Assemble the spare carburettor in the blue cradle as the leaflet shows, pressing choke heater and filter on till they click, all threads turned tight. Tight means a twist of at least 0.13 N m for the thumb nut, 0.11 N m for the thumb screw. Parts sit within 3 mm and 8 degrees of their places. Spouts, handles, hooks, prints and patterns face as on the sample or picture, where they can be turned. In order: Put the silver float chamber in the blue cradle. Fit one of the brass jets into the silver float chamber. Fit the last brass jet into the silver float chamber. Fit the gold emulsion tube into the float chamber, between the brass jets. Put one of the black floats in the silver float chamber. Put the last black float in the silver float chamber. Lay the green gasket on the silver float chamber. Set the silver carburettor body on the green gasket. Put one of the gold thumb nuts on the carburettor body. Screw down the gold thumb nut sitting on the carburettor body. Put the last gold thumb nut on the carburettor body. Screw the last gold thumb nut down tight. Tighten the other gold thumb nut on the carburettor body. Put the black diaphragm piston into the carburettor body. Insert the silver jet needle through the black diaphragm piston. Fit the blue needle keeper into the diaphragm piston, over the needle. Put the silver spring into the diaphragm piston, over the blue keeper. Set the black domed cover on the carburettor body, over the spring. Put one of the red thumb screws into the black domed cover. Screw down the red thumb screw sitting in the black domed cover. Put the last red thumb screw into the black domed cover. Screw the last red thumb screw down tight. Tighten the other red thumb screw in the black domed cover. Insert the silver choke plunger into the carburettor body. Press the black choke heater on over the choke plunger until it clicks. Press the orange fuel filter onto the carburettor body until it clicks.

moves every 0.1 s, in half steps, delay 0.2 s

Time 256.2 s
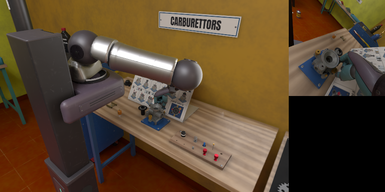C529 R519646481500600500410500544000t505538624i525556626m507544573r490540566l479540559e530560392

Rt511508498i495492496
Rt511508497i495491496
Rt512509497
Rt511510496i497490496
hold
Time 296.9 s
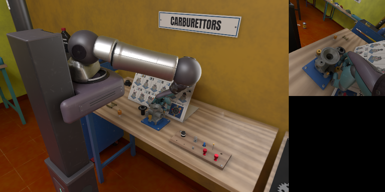C529 R519651480493598481408500538014t517526607i517568608m506543574r490541566l479539559e533561406

R496500501498468500500
hold
hold
hold
Rt500505500i501495500
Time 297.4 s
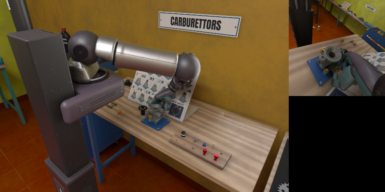C529 R519651480496598479402500519014t517526607i517568608m506543574r490541566l479539559e534561412

hold
Ri500495500
Ri500495500
Rt500498500i501495500
Ri500499500
Rt501508496i502492495m500500499r500500499l500500499
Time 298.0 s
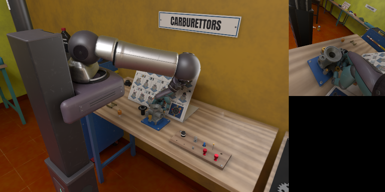C529 R519651480496598479402500519007t517531607i518562608m506543574r490541566l479539559e534561412

Rt502518491i503483489m500500497r500500497l500500497
R500498498t503524486i505478484l501500497
Rm500500497r500500497
R499498496502506500500t503524486i505476483m500500497r500500497l501501498
R500500498502516500500t503524485m500500497l500501498e496510480
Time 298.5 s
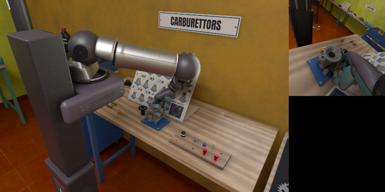C529 R519651480496598479402500519005t518532606i519560608m506544571r490541563l479539556e534561412

R500500498500526500500m500500497r500500497l500500498
R500500498500530500500i506475481m500500497l500500498
R500500500500532500500m500500497r499501497l500501498
R500500500500532500500
R500500500500532500500m500501498l500501498
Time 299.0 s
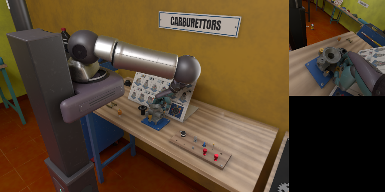C529 R519651480493598480406500534004t516533606i518560609m507544566r491541559l479540553e533562408

R500500500500532498500t506523485m500501498r500501499
R500500500500534498500e492504463
R500500498500534500500
R500500498502534500500
R500500498500532500500
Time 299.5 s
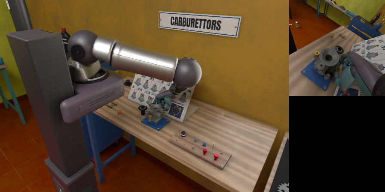C529 R519651480488598483418500558005t515533606i519560609m507545563r490542557l478541551e531562399

R498500498500526500500
R498500498500516500500
hold
hold
hold
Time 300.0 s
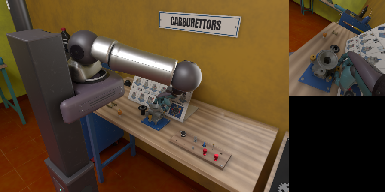C529 R519651480485598485429500571004t515533606i519560609m507545563r490542557l478541551e530562394

Rt503513493i502486492
Rt501500500i500499500
Rt500498500i500502500
Rt500495500i500504500
Rt500492500i500508499m500499503r500499502l500499501
Rt501494500m500500506r500500504l501497503
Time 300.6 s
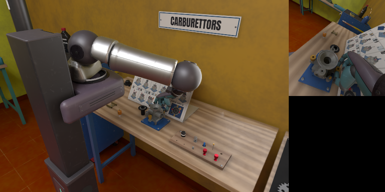C529 R519651480485598485429500571007t515532606i518562609m507545563r490542557l478541551e530562394

Rt502498500i499503499m500500506r500499503l500498505
Rm500500506r500499506l500499503
Rm500499505l500500502
Rr500499505l501500502
Rm500500502r500500502
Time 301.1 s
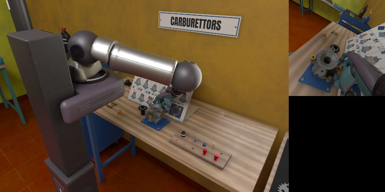C529 R519651480485598485429500571015t516526606i517568608m507544571r490540563l478539555e530562394

Rr500500501l500500502
Rl500500502
Rm500500501
R498500500500492500500l500500502
R498500500500480500500
R498498500500470500500
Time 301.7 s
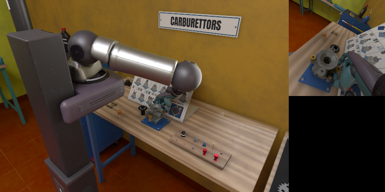C529 R519651480485598485429500570015t517526606i517568608m507543574r490540566l478539559e530562394

R498498500500464498500e508506535
R498498500500462498500
R496500499500460500500
R498500500500460500500
R498498500500462500500
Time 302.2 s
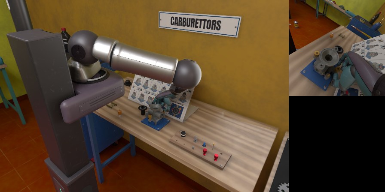C529 R519651480490598482413500549015t517526606i517568608m507543574r490540566l478539560e532563402

R498498500500462500500
R498498498500462500500
R496500499500468500500
hold
hold
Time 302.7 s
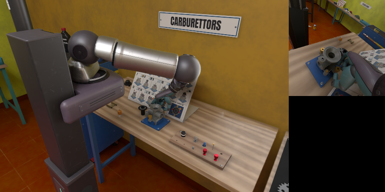C529 R519651480495598480402500522015t517526606i517568608m507543574r490540566l478539560e533561411

hold
R500498498t501505500i501495500
hold
Ri501495500
Ri500495500
Rt500501500i500495500
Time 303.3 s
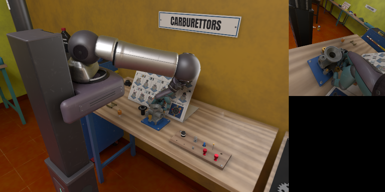C529 R519651480496598480402500519009t517530606i518564608m507543574r490540566l478539560e533561412

Rt500502500i500497500
Rt500500499i500499500
Rt501508496i502491495m500500498r500500499l501500498
Rt502517490i504482488m500500497r500500497
Rt503523486i505477483m500500497l501501497
R498500498500506500500m500500497r500500497
R498500498500516500500t503524486i505476483m500500497r500500497l501500497
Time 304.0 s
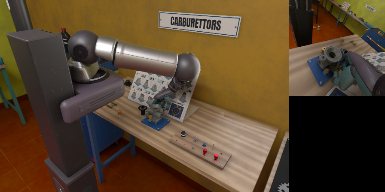C529 R519651480496598480402500519005t518532606i518560608m507543573r490540564l479539558e533561412

R498500498500526500500t503524485m500500497r500500497l500500498e496508472
R498500498500530500500i505475482m500500497r500500497l500500498
R498500498500532500500m500500497r500501497l500500498
R498500498500532500500
R500500500500532500500m500500497r500501498l500501498
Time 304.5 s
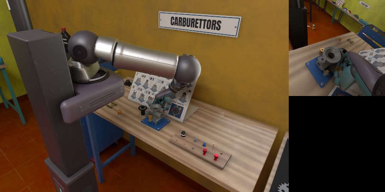C529 R519651480493598480405500531004t516533606i519560609m507544568r490540560l479540555e533562408

R500500500500534498500
R500500500500534498500e490508461
R500500500500534498500m500501498r499501499l500501499
R500502500500532500500
R500502500500532500500
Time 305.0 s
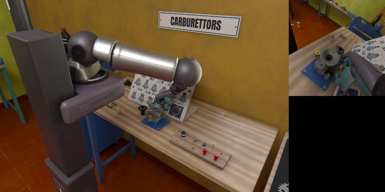C529 R519650480489598482416500554004t515533606i519560609m507544564r490541557l479541552e532562401

R500500500500528500500i505475481r500501499
hold
hold
hold
R498500500500500500500
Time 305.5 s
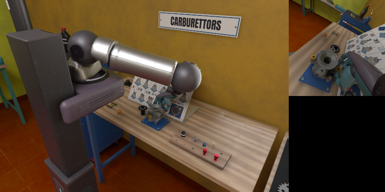C529 R519650480485598485429500570004t515533606i519560609m507545562r490542556l478541551e530562394

hold
Rt507524485
hold
Rt507521488i504478484
Rt503509496i501490495
Rt500499500i500501500
Rt500497500i500503500
Rt500495501i500505500
Rt501492501i499509499m500499504r500500503l500499502
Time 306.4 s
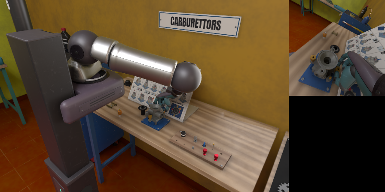C529 R519651480485598485429500570006t515532606i519561609m507545562r490543556l478541551e530563394

R498498498t502495500i499506499m500498507r500499504l501498505
Rt502499499i499502499m500498507r500498507l500499504
Rm500500506
Rm500501505r500500503l500500502
Rr500500502
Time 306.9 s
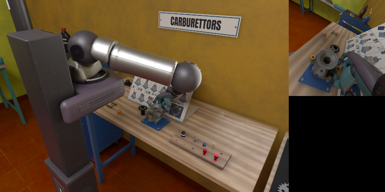C529 R519651480485598485429500570015t517526606i517568608m507542570r490541563l478540556e530562394

Rr500500502
Rr500500502l500500502
Rr500500502
Rl501500501
R498500498500490498500l501500501
R498500498500478498500
R498500500502468498500l500499501
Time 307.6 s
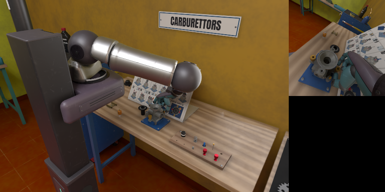C529 R519651480485598485428500570014t517527606i517568608m507543574r490541566l479540559e530562394

R498500502500464500500
R496500501500462500500
R498500500500460500500e507504541
R496498499500460500500
R498498500500462500500
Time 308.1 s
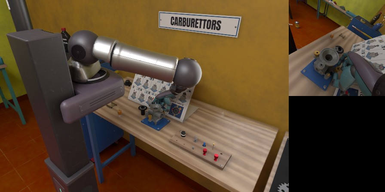C529 R519651480490598482412500548014t517527606i517568608m507543574r490541566l478539560e532562403

R498498500500472500500
hold
hold
Rt500503500i500496500
Rt500505500i500495500
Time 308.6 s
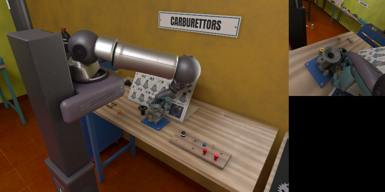C529 R519651480494598480405500531014t517527606i517568608m507543574r490541566l478539560e533562408

Rt501504500i501495500
Ri501495500
Rt501501500i501495500
Rt500502500i500497500
Rt500505497i501493496r500500499l501500499
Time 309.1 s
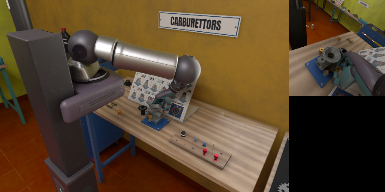C529 R519651480494598480405500531006t518531606i518561609m507543574r490541566l478539560e533562408

Rt501515492i503485490m500500497r500500497l501500497
Rt503522487i505478484
R498498498500508500500m500500497r500500497l501500497
R498498498500520500500t502520489i504480487m500500497r500500497l501501497
R498498498500528500500t502516492i504482490m500500497r500500497
R498500498500530500500i503482489m500500497r500500497l500500498
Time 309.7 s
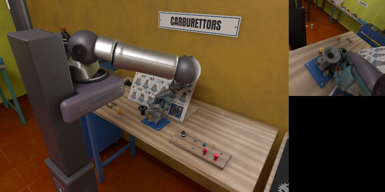C529 R519651480493598481406500535005t517533606i518560608m507544570r490540562l479539556e533562407

R500500498500530500500t503512494i503486492m500500497r500500497l500500498e493506467
R500500498500530498500t503514492i503484489m500500497l500500498
R497500497500532500500t503517490i501482487m500500497r500501497l500501498
R497500497500532500500t503519489i498480486
R500500500500532500500t507521487i502477483m500501498l500501499
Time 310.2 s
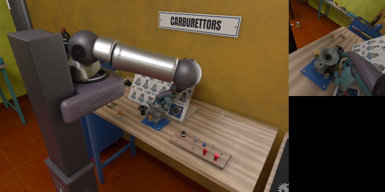C529 R519651480489598482416500554004t516533606i523559609m507544565r490540559l479540553e532562401

R500500502500530498500t509523485i504475481r499501499l500501499
R500500502500522498500t510523485
Rr500501499
R503500503i504476481r500502499l500501500
Re497508497
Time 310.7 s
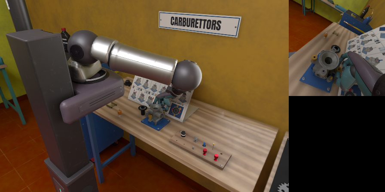C529 R519650479485598485429500570003t511534606i520560609m507545563r490542556l478541551e530561394

hold
hold
Rt512523485
hold
R498500500500500500500
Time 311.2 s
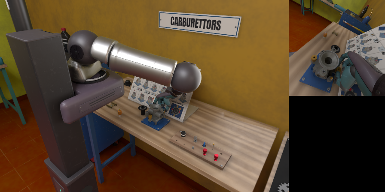C529 R519650479485598485429500570003t511534606i520560609m507545563r490543556l478542551e530562394

hold
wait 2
R498498500500500500500
Rt513523484
hold
hold
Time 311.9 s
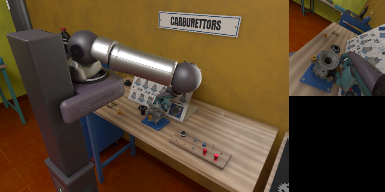C529 R519650479485598485428500570004t512534606i519560609m507545563r490543556l478542551e530562394

hold
R498498498500500500500
hold
hold
hold
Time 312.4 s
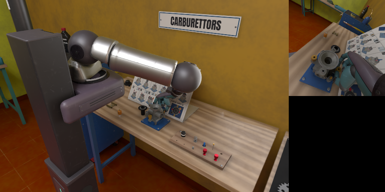C529 R519650479484598485428499569004t515533606i519560609m507545563r490543556l478542551e530563394

Rt507517491i502483488
Rt501504498i500495498
Rt499498500i499501500
Rt499496500i499504500
Rt500494500i500508499m500500501r500499501l500500501
R498500500t501492500i499508499m500499505r500498503l501498503
Rt502497500i499504499m500498507r500498506l501497504
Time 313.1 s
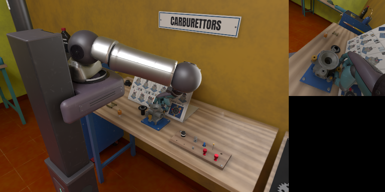C529 R519650479484598485428499569007t515531607i519561609m507545563r490543556l478542551e530562394

Rm500499507r500500505l500499503
Rm499500506r500499503l500499502
Ri499499500r500500502l500500502
Rr500500502
Rm500500501r500500502l501500502
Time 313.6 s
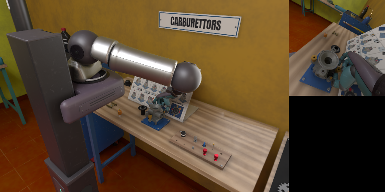C529 R519650479485598485428500570015t517526606i518568608m506543572r490541562l478540555e530563394

Rr500500502
Rl500500502
R498492500r500499501l500500502
R500476502502504498500r500499501
R503456503
R502440502502506498500
R500434500500510500500e500462480
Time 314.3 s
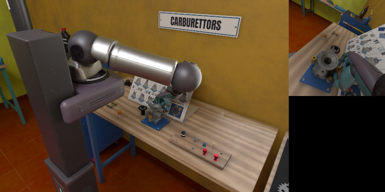C529 R519648480485598485429500570014t517526606i517567608m506543574r490540566l478539559e530560393

R498438498500522500500e495462468
R498446498500534500500e488466455
R498452498500542500500e486464452
R498452498500546500500e484460454
R498454498500548498500e482456453
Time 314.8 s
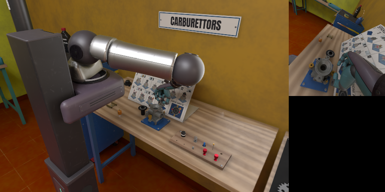C529 R519635480484598488440500580014t517526606i517567608m506543574r490540566l479539559e529552385

R498454498502548498500e482450457
R500452498502548500500
R499452496502546500500
R497452497500546500500
R495454497500548498500
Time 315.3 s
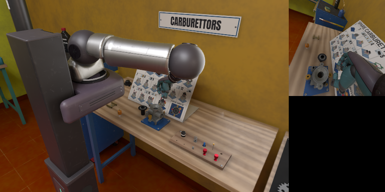C529 R519625480481598494473500596014t517526606i517567608m506543574r490540566l479539559e525540376

R496454499500548498500
R495452497502548498500
R495452495500546500500e472378522
R492454491500546500500
R487460488500546500500
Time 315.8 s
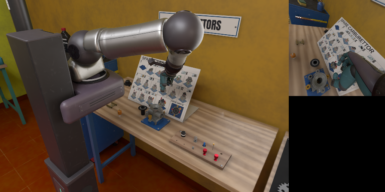C529 R519615480482598501509500600014t517526606i517567608m506543574r490540566l479539559e520516377

R480468484500546500500
R475484481500544500500
R475498477500544500500e435372680
R480512476502546498500
R484522473500548498500
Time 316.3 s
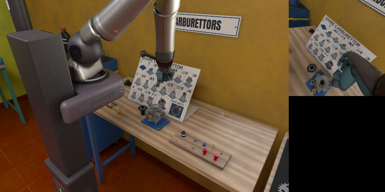C529 R515609477482598507542501591014t517526606i517567608m506543574r490540566l479539559e507480406

R486532472499548496500
R484536475498548498500
R483540477498548498500
R481540478498548498500
R481540478498548498500
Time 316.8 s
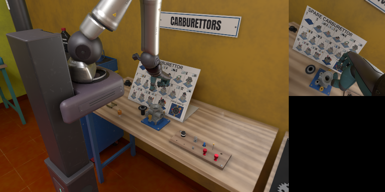C529 R512614472487598513572500570014t517526606i517567608m506543574r490540566l479539559e506479429

R481538478498548498500
R483540479498548498500
R481540480498546498500
R481540480498546500500
R482540481498548500500
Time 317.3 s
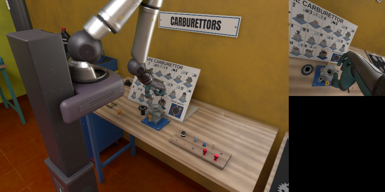C529 R508623468493599516592500539014t517526606i517567608m506543574r490540566l479539559e513490444

R484540481498548500500
R484542483498548498500
R486542485500548498500e523574538
R487544488500548498500e522572534
R490544492500546500500e520566524
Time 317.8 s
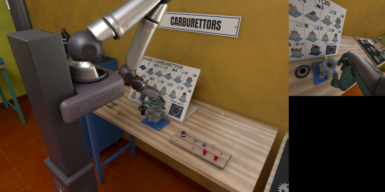C529 R505632464499599516600500504014t517526606i517567608m506543574r490540566l479539559e518506455

R495544495498544500500
R497542497502532500500
R498540498508514498500
R500536498514490497500
R502532498520474496500
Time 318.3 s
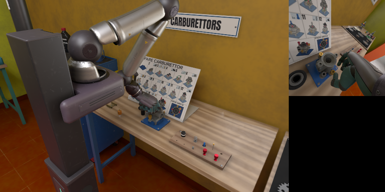C529 R504642463504599516596500473014t517526606i517567608m506543574r490540566l479539559e521520460

R499528496520468496500
R497522497518468498500
R498518498514474499500
R500512498510480500500
R500510498508486498500
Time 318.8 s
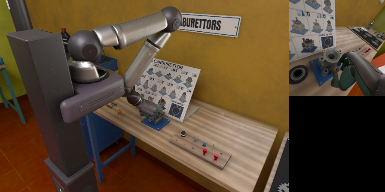C529 R504649463502596529600500491014t517526606i517567608m506543574r490540566l479539559e524530458

R500506498506492499500
R500504498504496499500
R500500498
hold
hold
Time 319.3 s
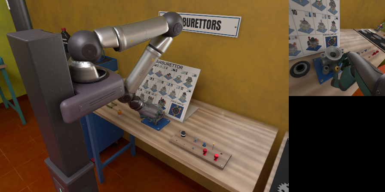C529 R504651463500594534600500499014t517526606i517567608m506543574r490540566l479539559e525533457

hold
hold
R500500498
hold
hold
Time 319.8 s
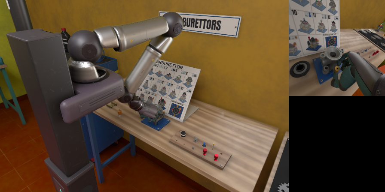C529 R504651463500594534600500499014t517526606i517567608m506543574r490540566l479539559e525533457

R500500498
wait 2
R498500500
R498500502500498500500t501505500i501495500
hold
Rt500504500i501494500
Rt500502500i501494500
Ri501494500
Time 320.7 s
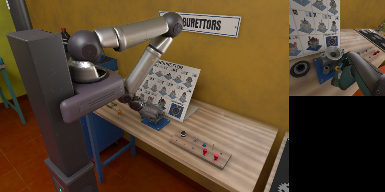C529 R504651464500594534600500500008t518530607i518563608m506543574r490540566l479539559e525533458

Rt500501498i500496497
Rt501511494i502488492m500500498r500500498l500500498
Rt502520488i504481486m500500497r500500497l501500497
R498498498500502500500t503522487i505478484m500500497r500500497
R498498498500512500500t503524486i505476483m500500497r500500497l501501497
R498498498502524500500m500500497r500500497
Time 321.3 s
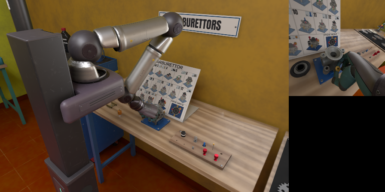C529 R504651464500594534600500500004t518533605i518559608m506543571r490540563l479539557e525533458

R498498498502532500500m500500497r500500497l500500498
R498498498500534498500m500500497r500500497l500500498
R500500498500536498500
R500500498500536498500i505475481m500500497r500501498l500501498
R500500498500536500500
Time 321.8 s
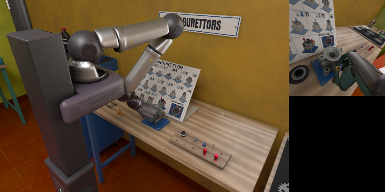C529 R504651464506594533598500481003t517534606i519559609m506543567r490540559l479540554e526535457

R500500498500534500500
R500500498500534500500m500501498r499501499l500501499
R500500498500536498500e506516490
R498500498500536498500
R498500498500534498500m500501499r500501499l500500499
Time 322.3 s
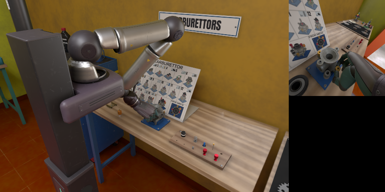C529 R504651464514594531590501456003t517534606i519559609m506544563r490541557l478541552e527537455

R500500498500522500500
hold
hold
hold
Rt502512494i502486492
